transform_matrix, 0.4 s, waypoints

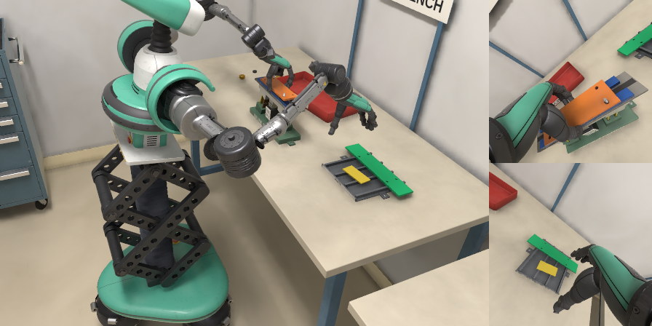R 495 -401 1069, 1 0 -100, 100 0 1, 96, tips 15 -12 123, 21 106 124, 4 106 125, -13 107 122, -28 104 102. L 474 -4 1021, 0 0 -100, -100 0 0, 51, tips 15 -12 124, 23 -78 125, 6 -78 125, -10 -40 59, -21 -39 53. Base. Camera -258 -1314 1750, 34 74 -58, 92 -40 2
right matrix: -0.001 1.000 0.008 0.495 1.000 0.001 0.000 -0.401 0.000 0.008 -1.000 1.069; gripper: 0.096; thumb: 0.015 -0.012 0.123; index: 0.021 0.106 0.124; middle: 0.004 0.106 0.125; ring: -0.013 0.107 0.122; little: -0.028 0.104 0.102
left matrix: -0.005 -1.000 0.001 0.474 -1.000 0.005 0.005 -0.004 -0.005 -0.001 -1.000 1.021; gripper: 0.051; thumb: 0.015 -0.012 0.124; index: 0.023 -0.078 0.125; middle: 0.006 -0.078 0.125; ring: -0.010 -0.040 0.059; little: -0.021 -0.039 0.053
base: 0.000 0.000 0.000

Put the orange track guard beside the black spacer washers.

right matrix: -0.001 1.000 0.008 0.494 1.000 0.001 0.000 -0.401 0.000 0.008 -1.000 1.070
left matrix: -0.004 -1.000 0.001 0.473 -1.000 0.004 0.004 -0.005 -0.004 -0.001 -1.000 1.049; gripper: 0.036; thumb: 0.016 -0.031 0.122; index: 0.022 -0.066 0.124; middle: 0.006 -0.069 0.123; ring: -0.010 -0.041 0.057; little: -0.021 -0.040 0.052
